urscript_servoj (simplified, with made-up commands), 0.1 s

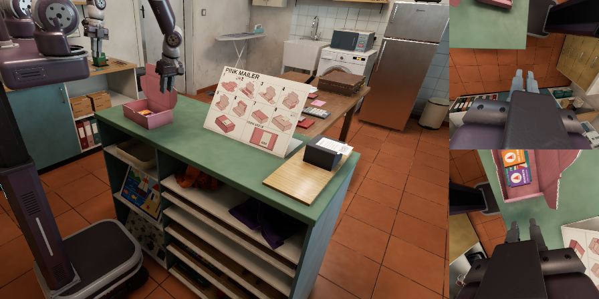R joints 8 23 49 84 34 31 -129, 417 -173 196, -1 29 -96, 100 2 -1, 24. L joints 14 14 29 113 0 36 -103, 319 251 277, -21 -5 -98, -98 -1 21, 10. Torso joints 940. Base. Camera -202 -1117 551, 63 60 -50, 71 -71 4
right: servoj([0.1350, 0.4057, 0.8558, 1.4703, 0.5899, 0.5445, -2.2499])
right: rq_move(189)
left: servoj([0.2364, 0.2504, 0.5061, 1.9694, -0.0008, 0.6315, -1.7942])
left: rq_move(228)
set_torso([0.940])
set_base([0.000, 0.000, 0.0000])

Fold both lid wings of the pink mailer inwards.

right: servoj([0.1556, 0.5211, 0.7885, 1.3570, 0.5462, 0.6129, -2.2136])
right: rq_move(176)
left: servoj([0.2367, 0.3860, 0.5097, 1.8274, 0.1980, 0.6027, -1.9633])
left: rq_move(217)
set_base([0.000, 0.000, -0.0002])
